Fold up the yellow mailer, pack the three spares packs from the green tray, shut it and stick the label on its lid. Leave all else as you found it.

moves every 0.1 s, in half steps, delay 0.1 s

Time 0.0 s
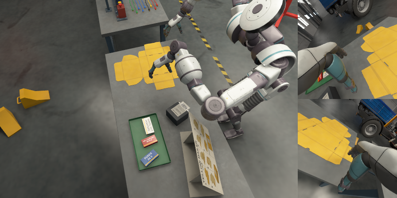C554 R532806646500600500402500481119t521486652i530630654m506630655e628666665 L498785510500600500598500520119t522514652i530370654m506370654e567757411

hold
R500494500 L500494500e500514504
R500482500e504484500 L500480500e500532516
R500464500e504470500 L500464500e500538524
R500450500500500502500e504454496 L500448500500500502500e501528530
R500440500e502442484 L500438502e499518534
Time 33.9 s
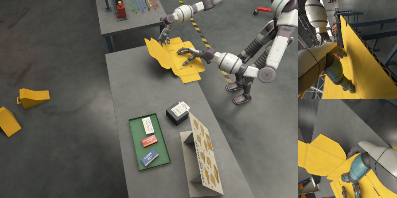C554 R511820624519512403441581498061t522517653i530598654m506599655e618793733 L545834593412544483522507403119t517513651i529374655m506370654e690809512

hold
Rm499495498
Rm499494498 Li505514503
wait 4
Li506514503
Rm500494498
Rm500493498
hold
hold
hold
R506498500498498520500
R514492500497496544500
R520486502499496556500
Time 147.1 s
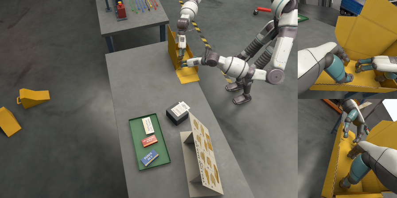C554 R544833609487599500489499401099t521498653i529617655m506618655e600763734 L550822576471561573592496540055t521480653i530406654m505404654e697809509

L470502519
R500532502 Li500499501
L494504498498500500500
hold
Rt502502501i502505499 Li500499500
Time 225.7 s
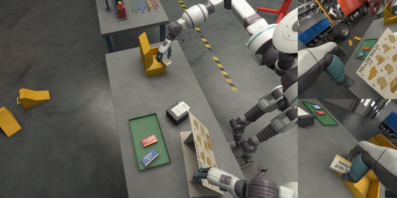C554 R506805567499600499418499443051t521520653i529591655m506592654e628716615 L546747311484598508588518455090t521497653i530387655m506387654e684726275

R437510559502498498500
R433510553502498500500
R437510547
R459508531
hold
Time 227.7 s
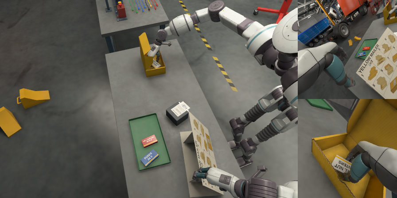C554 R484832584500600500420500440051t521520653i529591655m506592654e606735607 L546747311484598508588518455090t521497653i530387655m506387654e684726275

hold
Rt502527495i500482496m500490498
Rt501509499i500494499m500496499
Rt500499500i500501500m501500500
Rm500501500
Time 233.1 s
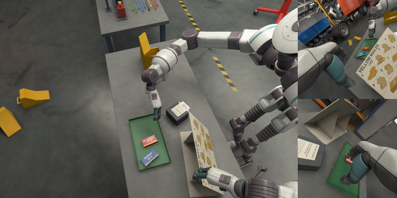C554 R485805439488599494523497403078t521509653i529607655m506608655e553752556 L546747311484598508588517455090t521497653i530387655m506387654e683726275

R487502368500474506500e452506373
R487500368500472506500e459502367
R487502368500472504500e463500361
R487502368500474504500e469496355
R487504370500474506500e479490352
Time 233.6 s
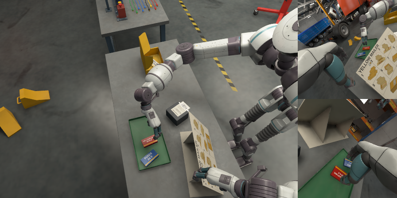C554 R480806402487599490548498413078t521509653i529607655m506608655e539753514 L546747311485599508588517455090t521497653i530387655m506387654e683726275

R488508380500474506500e489488354
R490518394500476504500e499490362
R491540424500480504500
R493552450500484504500
R496540480
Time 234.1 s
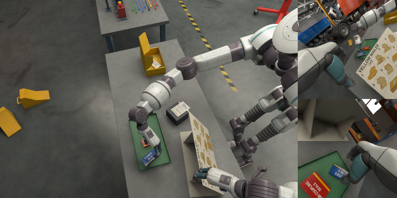C554 R477812378487598488565499424078t521509653i529608655m506608655e539753482 L546747311484598508588517455090t521497653i530387655m506387654e683726275

hold
R498500504
R500498502500500502500
R498504498m500499500
R492520496
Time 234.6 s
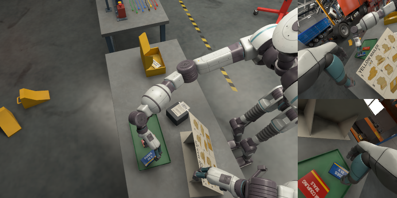C554 R477814377486598487566500425078t521509653i529608655m506608655e540753480 L546747311484598508588518455090t521497653i530387655m506387654e684726275

R486538496500502500500
R482550496
R482550494500502500500
R490546496
R498540498
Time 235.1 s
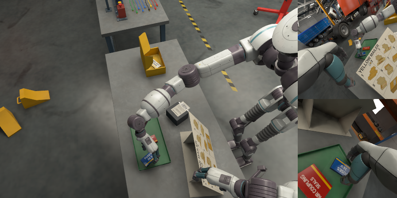C554 R473824376486598487565499424078t521508653i529608655m506607655e542756473 L546747311484598508588517455090t521497653i530387655m506387654e684726275

R500536500
R500532500
R500522500
hold
hold
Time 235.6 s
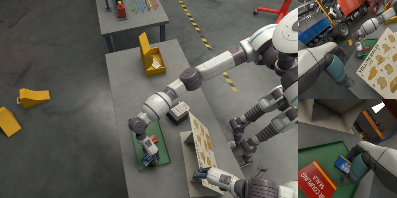C554 R473832376486598487565500424078t521508653i529607655m506607655e544759469 L546747311484598508588518455090t521497653i530387655m506387654e684726275

hold
Rt501504500i500497500m500496500
Rt501505500i500496500m500495500
Rt500505500i500496500m500495500
Rt500505500i500495500m500495500
Rt500504500m500494500
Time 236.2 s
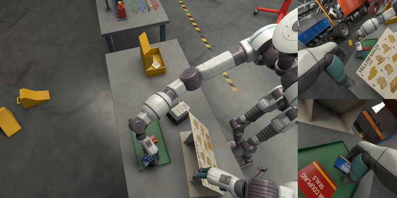C554 R473832376486598488565500424069t521513653i529604655m506602655e544759469 L546747311484598508588518455090t521497653i530387655m506387654e684726275

Rt500504500i501495500m500494500
Rt500504500i501495500m500494499
Rt500504500i500495500m500494500
Rt500504500i500495500m500494500
Rt500499500i500495500m500500499
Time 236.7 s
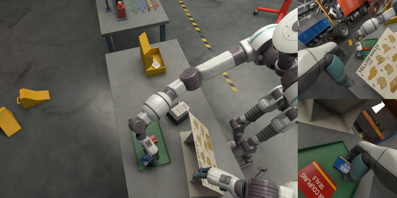C554 R473832376486598487565500424056t522518653i530597655m506593655e544759469 L546747311484598508588518455090t521497653i530387655m506387654e684726275

Ri500495500m500501499
Ri500495500
Rt500501500i500499500
Rt501515499i500493499m500496500
Rt502528495i500484497m500492498
R498502500t503536491i500477494m501488497
Rt502534492
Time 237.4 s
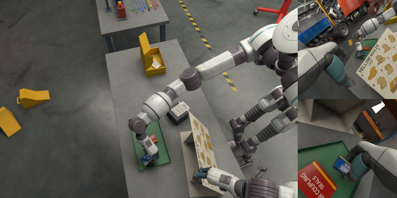C554 R473832376486598487565500424052t522520653i530594655m505593654e544759469 L546747311484598508588518455090t521497653i530387655m506387654e684726275

Rt502535492i499474494m501486497
hold
Rt503536491m500487497
hold
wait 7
R500488500
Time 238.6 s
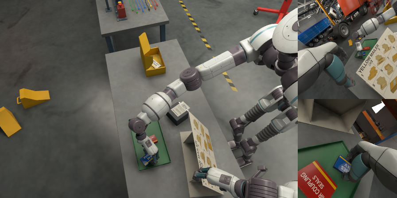C554 R473832376486598487565500424051t521521653i529593655m506592654e544759469 L546747311484598508588518455090t521497653i530387655m506387654e684726275

R500462500e488480520
R498432504500506500500e481472542
R500412514500512500500e477470566
R503406530500522500500e476476594
R507408550500528500500e478478620
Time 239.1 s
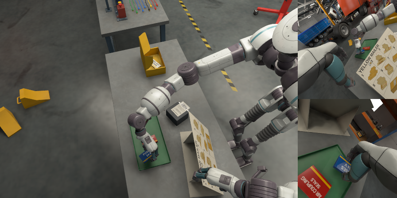C554 R474816378484598489558501419051t521521653i529593655m506592654e539753482 L546747311484598508588518455090t521497653i530387655m506387654e684726275

R508428578498532498500e487484642
R514462608498530498500
R517490628498526498500
R519500634500524498500e523508654
R517498632500524498500e529500647
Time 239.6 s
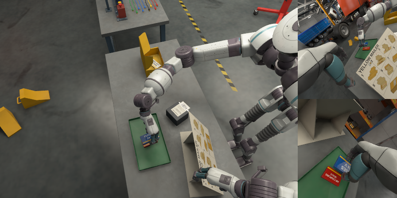C554 R477806401482598493538500408051t521521653i529593655m506592654e539752513 L546747311484598508588518455090t521497653i530387655m506387654e684726275

R517496630500524498500e537494639
R519500630500524498500e545496633
R517498630500526498500e550490627
R519500632500526498500e556488623
R517500632500524498500e562486617
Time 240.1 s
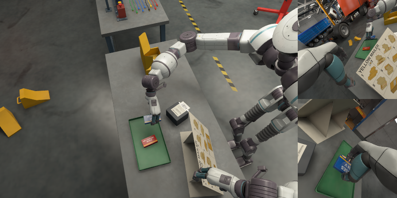C554 R483806438481598497514500401051t521521653i529593655m506592654e552750554 L546747311484598508588518455090t521497653i530387655m506387654e684726275

R517496630500524500500e566482611
R517498630500524500500e568480603
R519498630500524498500e572478597
R517498630500524498500e574472591
R517498630500526498500
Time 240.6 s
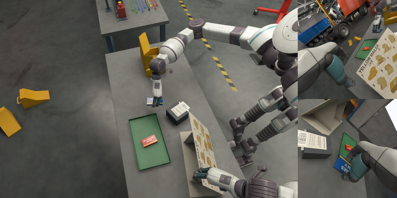C554 R487805468481598501495500400051t521521653i529593655m506592654e566746576 L546747311484598508588518455090t521497653i530387655m506387654e684726275

R519500630500526500500
R519498628502524500500
R519498628502524500500
R517498630500526498500
R517498630500526498500
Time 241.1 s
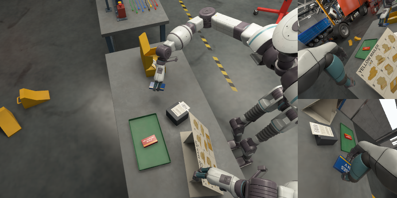C554 R493804501481598505473500404051t521521653i529593655m506592654e587739596 L546747311484598508588518455090t521497653i530387655m506387654e684726275

R526498627500524500500
R542498621500524500500
R556498615502524500500
R568500611502526500500
R562500611500526498500
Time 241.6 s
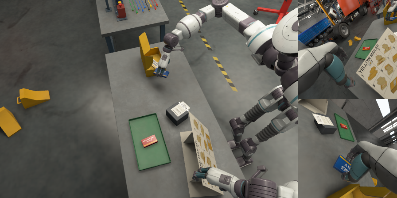C554 R505804535483598510450500413051t521521653i529593655m506592654e616724612 L546747311484598508588518455090t521497653i530387655m506387654e684726275

R544502615500524498500
R516506618500524498500e560464515
R490508624502524500500e542480509
R470506617500524500500e520494504
R458510599500522500500
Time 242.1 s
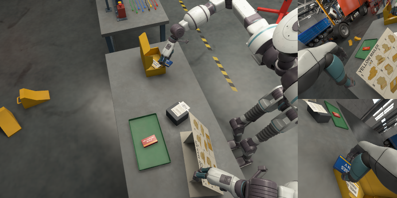C554 R509805563486598513434500425051t521521653i529593655m506592654e630715616 L546747311484598508588518455090t521497653i530387655m506387654e684726275

R445508575502520500500
R437512559502518500500
R431510551502516500500
R433512549502516500500
R447510539502512500500
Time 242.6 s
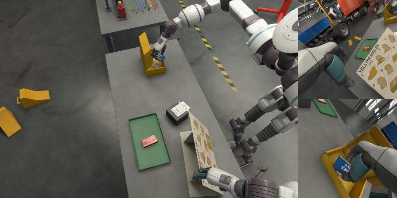C554 R493808582489598514422500438051t521521653i529593655m506592654e622720614 L546747311484598508588518455090t521497653i530387655m506387654e684726275

R472504519
R492500504502502502500
hold
hold
R486518496
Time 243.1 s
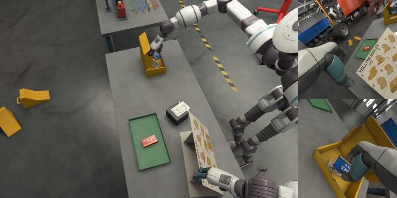C554 R490808585489598516420500440051t521521653i529593655m506592654e620722613 L546747311484598508588518455090t521497653i530387655m506387654e684726275

R472538495
R472554495
R482558498
R494560498
R500556500
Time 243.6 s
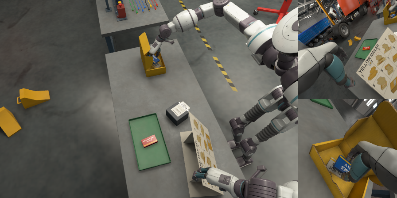C554 R485819584489598516420501440051t521521653i529593655m506592654e614726611 L546747311484598508588517455090t521497653i530387655m506387654e684726275

R502544498
R502530500
R500514500
hold
hold
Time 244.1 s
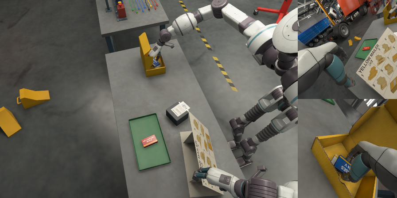C554 R485828584489598516420500440051t521521653i529593655m506592654e611729610 L546747311484598508588518455090t521497653i530387655m506387654e684726275

hold
hold
R500500500498500500500t503528494i500482496m500490497
Rt501509499i500494499m500497499
Rt500499500i500501500m500501500
hold
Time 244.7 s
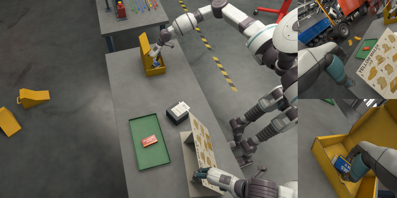C554 R485828584489598515420500440052t522520653i530593655m505592654e611729610 L546747311484598508588518455090t521497653i530387655m506387654e684726275

Ri500501500m500501500
Rt500500499m500501500
Rt500498500i500503500m500503500
Rt500495500i500506500m500507500
Rt500495500i500507500m500507500
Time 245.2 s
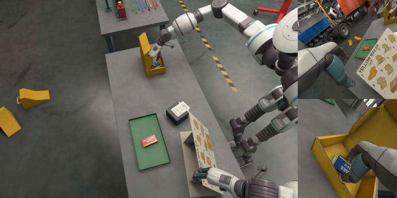C554 R485828584489598515420500440059t521517653i530596655m505596654e611729610 L546747311484598508588518455090t521497653i530387655m506387654e684726275

Rt500498500i500504500
Ri500501500
Rt500501500
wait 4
R500496500
R500480500
R500460500
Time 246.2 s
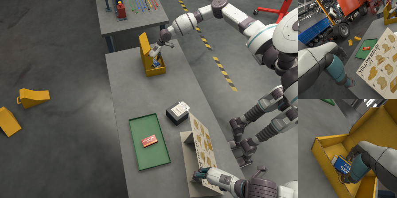C554 R485826584489598515420500440067t521514653i530602655m505601654e612729610 L546747311484598508588518455090t521497653i530387655m506387654e684726275

R500436502
R500424502
R500444500
hold
hold
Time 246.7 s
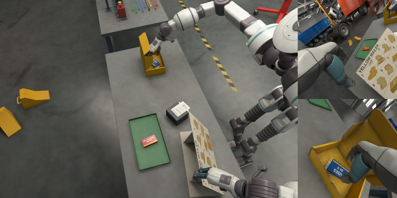C554 R485813584488598515420500440067t521514653i530602655m505601654e615725612 L546747311484598508588518455090t521497653i530387655m506387654e684726275

hold
hold
hold
R502498500
hold
